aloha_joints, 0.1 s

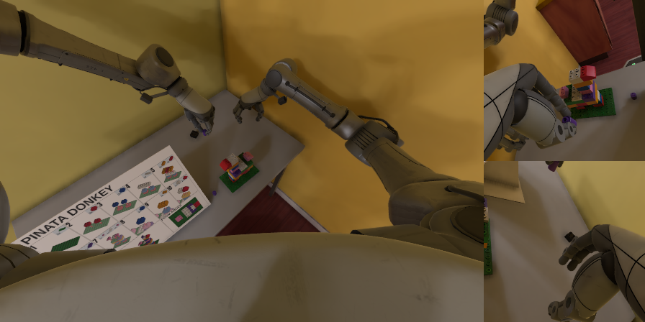R joints 46 32 -41 93 76 -73 -35, 644 -73 154, 0 0 -100, 8 100 0, 58, tips 13 14 134, 26 88 135, 7 88 135, -10 44 71. L joints 99 52 -126 97 -19 41 73, 532 101 231, 1 0 -100, 45 89 1, 2, tips 17 -38 134, 18 -64 135, 7 -48 68, -11 -47 60. Torso joints 791. Base. Camera 124 -4 713, 49 -4 -87, -7 -100 0
[1.720, 0.900, -2.194, 1.690, -0.327, 0.723, 1.266, 0.02, 0.017, -0.038, 0.134, 0.018, -0.064, 0.135, 0.007, -0.048, 0.068, -0.011, -0.047, 0.060, 0.808, 0.566, -0.720, 1.629, 1.327, -1.281, -0.604, 0.56, 0.013, 0.014, 0.134, 0.026, 0.088, 0.135, 0.007, 0.088, 0.135, -0.010, 0.044, 0.071, 0.791, 0.000, 0.000, 0.000]

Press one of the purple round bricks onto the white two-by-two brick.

[1.746, 0.828, -2.173, 1.711, -0.357, 0.773, 1.238, 0.00, 0.018, -0.054, 0.129, 0.020, -0.049, 0.130, 0.007, -0.048, 0.068, -0.011, -0.046, 0.061, 0.807, 0.566, -0.720, 1.629, 1.327, -1.280, -0.605, 0.56, 0.012, 0.014, 0.134, 0.026, 0.088, 0.135, 0.007, 0.089, 0.135, -0.010, 0.044, 0.071, 0.791, 0.000, 0.000, 0.000]
